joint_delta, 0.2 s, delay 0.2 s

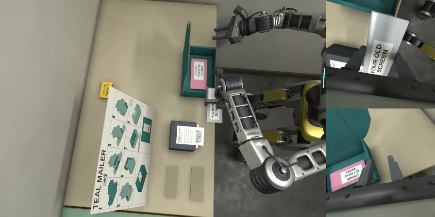R joints 28 36 -27 132 18 -96 44, 479 -210 138, 75 -4 -66, -5 -100 0, 32. L joints 110 33 -110 104 105 -78 -13, 426 116 137, 0 0 -100, -99 -17 0, 63. Torso joints 362. Base. Camera 581 426 1011, 5 -27 -96, -97 -23 1

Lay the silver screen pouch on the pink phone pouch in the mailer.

R498501500500500502500500 L453315525309517496496497 T501 B500500500
